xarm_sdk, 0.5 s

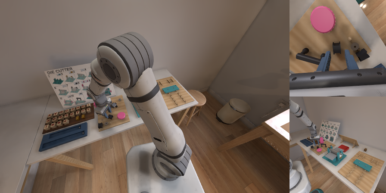R 401 319 67, 0 0 -100, -89 45 0, 35. Base. Camera 0 135 657, 65 -13 -75, -19 -98 0
arm.set_servo_cartesian([401.3, 319.1, 66.5, -179.9, -0.1, -117.0])
arm.set_gripper_position(274)
base.move(0.0, 0.0, 0.0)

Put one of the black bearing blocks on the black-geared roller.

arm.set_servo_cartesian([403.1, 315.9, 40.9, -179.9, -0.1, -116.9])
base.move(0.1, 0.0, 0.0)
